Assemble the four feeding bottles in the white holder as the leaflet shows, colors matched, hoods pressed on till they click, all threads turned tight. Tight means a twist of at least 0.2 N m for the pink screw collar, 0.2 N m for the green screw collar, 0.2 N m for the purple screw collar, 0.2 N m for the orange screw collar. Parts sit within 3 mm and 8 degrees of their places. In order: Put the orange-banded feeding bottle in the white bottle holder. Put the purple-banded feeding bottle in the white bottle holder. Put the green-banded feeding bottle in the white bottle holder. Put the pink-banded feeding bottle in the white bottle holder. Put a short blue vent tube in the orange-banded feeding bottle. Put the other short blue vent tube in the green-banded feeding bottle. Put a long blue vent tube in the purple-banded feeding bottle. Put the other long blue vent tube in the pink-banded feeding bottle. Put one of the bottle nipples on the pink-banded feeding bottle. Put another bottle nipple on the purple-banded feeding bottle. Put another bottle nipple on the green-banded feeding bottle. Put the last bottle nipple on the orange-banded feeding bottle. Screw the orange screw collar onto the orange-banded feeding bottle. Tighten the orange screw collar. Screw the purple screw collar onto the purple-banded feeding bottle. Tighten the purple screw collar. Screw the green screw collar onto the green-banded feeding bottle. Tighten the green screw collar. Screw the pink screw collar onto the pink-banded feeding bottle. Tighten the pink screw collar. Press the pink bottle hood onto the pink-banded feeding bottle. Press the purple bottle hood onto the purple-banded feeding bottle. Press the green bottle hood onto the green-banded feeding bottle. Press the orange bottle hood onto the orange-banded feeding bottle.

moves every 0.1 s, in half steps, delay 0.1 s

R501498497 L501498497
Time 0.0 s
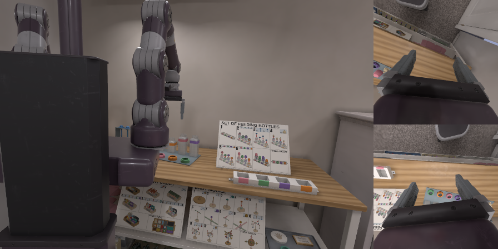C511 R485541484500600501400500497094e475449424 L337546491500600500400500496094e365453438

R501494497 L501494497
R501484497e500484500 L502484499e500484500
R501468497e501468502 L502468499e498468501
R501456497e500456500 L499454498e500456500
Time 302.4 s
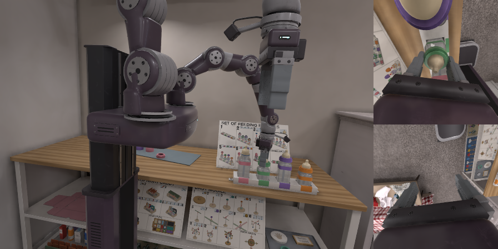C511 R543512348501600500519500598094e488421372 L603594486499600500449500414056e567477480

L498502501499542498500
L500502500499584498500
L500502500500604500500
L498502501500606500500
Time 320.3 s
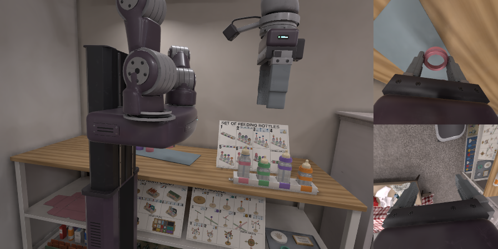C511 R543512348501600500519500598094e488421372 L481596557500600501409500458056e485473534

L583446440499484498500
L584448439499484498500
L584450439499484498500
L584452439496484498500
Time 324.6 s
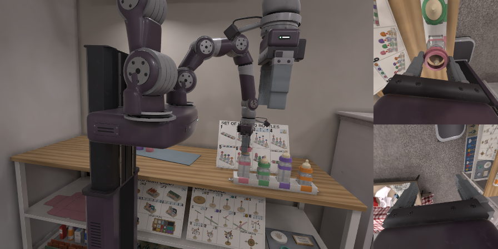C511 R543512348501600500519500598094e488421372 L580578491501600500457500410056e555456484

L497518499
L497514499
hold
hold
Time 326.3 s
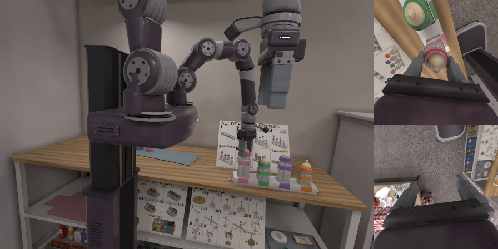C511 R543512348501600500519500598094e488421372 L580584490501600500421501439056e557461485

L497500499500606500500
L497500499500604500500
L497502499500604500500
L496502498500606500500
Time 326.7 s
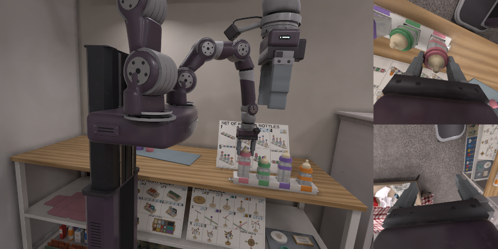C511 R543512348501600500519500598094e488421372 L580584491501600500401501512056e557461485

L496500498500604500500
L496502498501604502500
L497502499501604502500
L496502500502604499500
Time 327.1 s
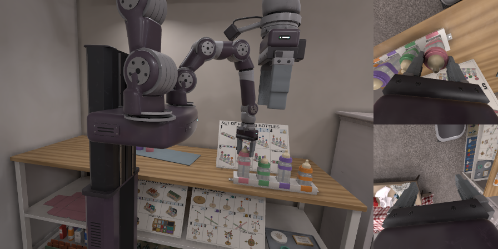C511 R543512348501600500519500598094e488421372 L580584490501600500437501577056e557461485

L496500500502606499500
L496500500500606500500
L497502499501604502500
L497502499503604501500
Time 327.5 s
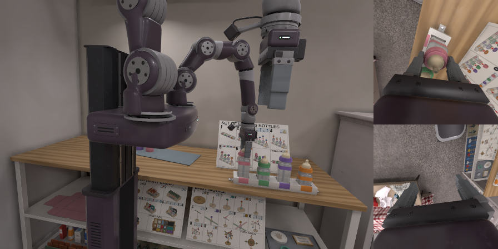C511 R543512348501600500519500598094e488421372 L580584490501600499508501600056e557461485

L497500499502604499500
L496500500500604500500
L497500502500604500500
L497500499502604499500
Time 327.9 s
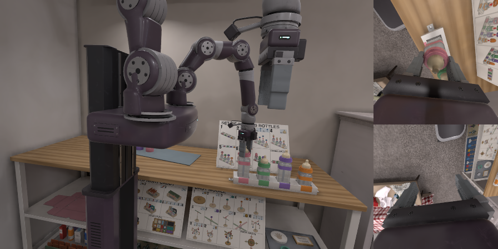C511 R543512348501600500519500598094e488421372 L580584490501600500575500566056e557461485

L497502499502604499500
L497500499502606499500
L498500501500604500500
L498500501500596500500
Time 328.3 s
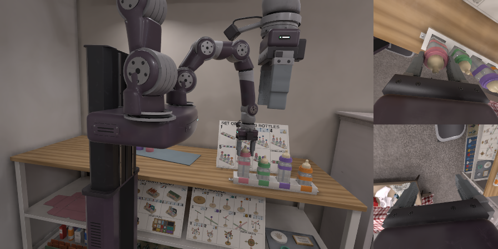C511 R543512348501600500519500598094e488421372 L580584490501600500600499496056e556461484

L498500501500580500500
L497500499502548499500
L497500499500518500500
L497500499500504500500
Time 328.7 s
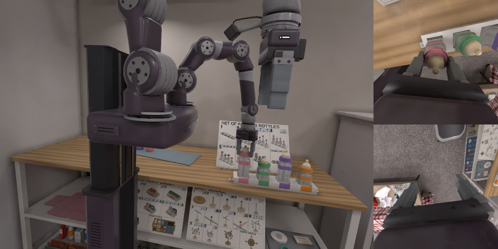C511 R543512348501600500519500598094e488421372 L580584490501600500582499443056e556462484

hold
hold
L498500501500500500512
hold
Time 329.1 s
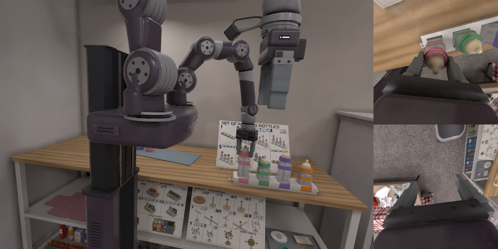C511 R543512348501600500519500598094e488421372 L580584490501600500581499442056e556462484

hold
hold
L499498498500492500500
L499498498500456500500
